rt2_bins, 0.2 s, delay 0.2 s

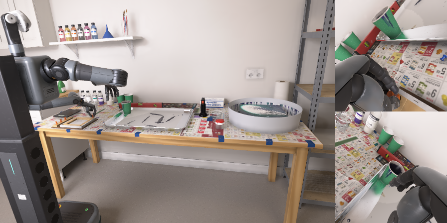R 537 -240 224, 0 2 -100, 100 2 0, 96, tips 17 -13 122, 29 104 124, 6 107 125, -18 107 121. L 606 -12 51, 7 -3 -100, -82 57 -7, 4, tips 17 -37 123, 24 -58 124, 6 -57 124, -14 -43 56. Base. Camera -928 -974 603, 93 19 -31, 18 -98 -6

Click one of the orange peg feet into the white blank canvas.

0 128 128 128 128 128 128 0 128 128 128 128 128 128 128 128 128 128 128 128 128 128 121 128 128 128 255 128 128 128 128 128 128 128 128 128 128 128 128 128 128 128
